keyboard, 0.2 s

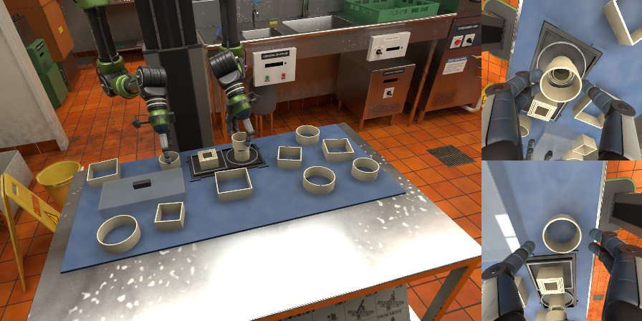R -276 555 829, 0 100 0, -24 0 97, 82, tips 0 -50 146, 12 49 147, -12 49 147. L -30 532 851, 0 100 1, 56 1 -83, 54, tips 0 36 145, 12 -35 146, -12 -36 147. Base. Camera 626, -3 59 80, 100 6 0

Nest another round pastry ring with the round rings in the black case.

R> f4 x1 thumb 0 2 0 index 0 -2 0 middle 0 -2 0 L> f2 x15
